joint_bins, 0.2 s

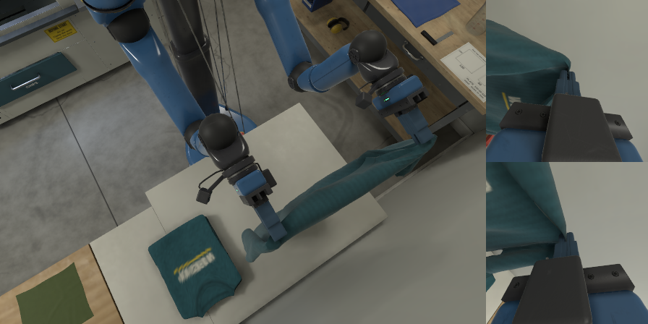R joints -4 54 106 -4 -83 -89, 755 -189 714, 97 -1 -22, 22 0 97, 3. L joints -3 54 105 -3 -82 91, 758 186 714, 98 -1 -22, 22 0 98, 2. Torso joints 818. Base. Camera 742 -259 1243, -25 16 -95, 53 85 0

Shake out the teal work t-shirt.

129 136 97 129 150 129 0 128 137 96 128 149 128 0 128 128 128 128
